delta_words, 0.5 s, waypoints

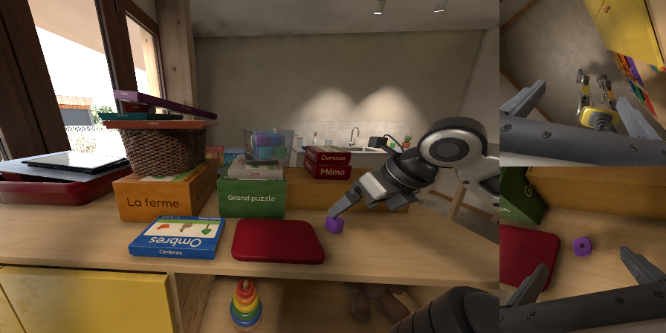R 247 201 354, -20 81 55, 94 0 35, 110. L -389 20 10, 0 100 0, 75 0 66, 110. Camera 294, 0 27 96, 100 0 0

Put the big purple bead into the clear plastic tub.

R left 11 down 44 away 29 close 53 L right 0
